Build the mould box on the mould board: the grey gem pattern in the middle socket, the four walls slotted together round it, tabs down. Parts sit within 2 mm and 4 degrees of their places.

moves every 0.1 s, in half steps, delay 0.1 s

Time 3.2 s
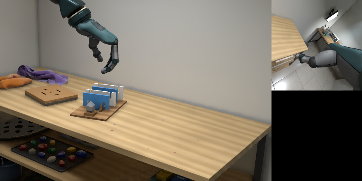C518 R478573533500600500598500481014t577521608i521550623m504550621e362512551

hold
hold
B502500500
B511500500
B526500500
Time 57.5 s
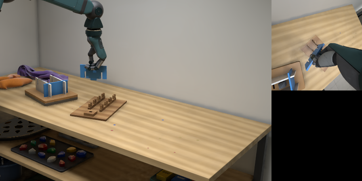C518 R451609676442580516577560479000t540559614i520543618m505545616e389528619

hold
R493500503500496500500
R456500519500480500500
R416500536500462502500
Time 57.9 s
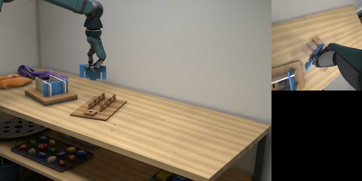C518 R450609677441580514578560481000t540559614i520543618m505545616e389528619

R392498546500452502500
R390498548500448502500
R392500548500448502500
R392500546500448502500
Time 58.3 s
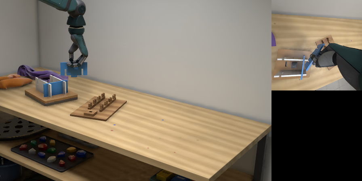C518 R428609685440579493579561508000t540559614i520543618m505545616e380523622

R395500544500448502500
R403500542500452502500
R421506535500460502500
R439512526500468502500
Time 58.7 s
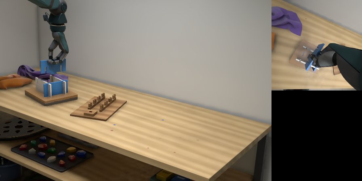C518 R407609694445579471570562535000t540559614i520543618m505545616e370520626

R465518514500482500500
R485522505500492500500
R498518502
R500512500
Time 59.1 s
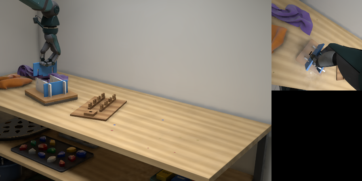C518 R401613696449578465565562544000t540559614i520543618m505545616e367521628

hold
hold
R502500500
hold
hold
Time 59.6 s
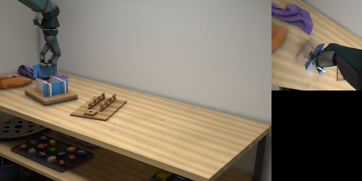C518 R401614696449578465565562543000t540559614i520543618m505545616e368521629

hold
R500506500500502500500
R500516500
R500526500500502500500
R500532500
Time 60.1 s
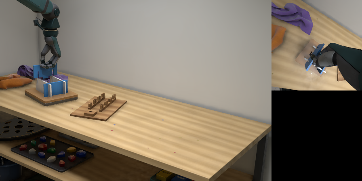C518 R401616696449578465566562543000t540559614i520543618m505545616e368522629

R500532500
R500530500
R498526500
R496524501
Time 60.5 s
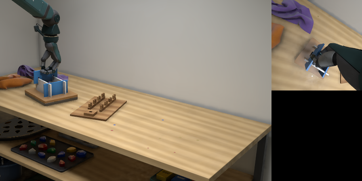C518 R401622696449578465566562542000t540559614i520543618m505545616e369523631

R497520504
R498520502
R500520500
R502518498
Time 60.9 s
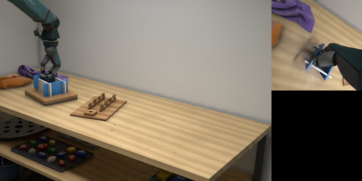C518 R400627696449578465566562542000t540559614i520543618m505545616e370525633

R502512498
R502508498
R500504498
R500502498
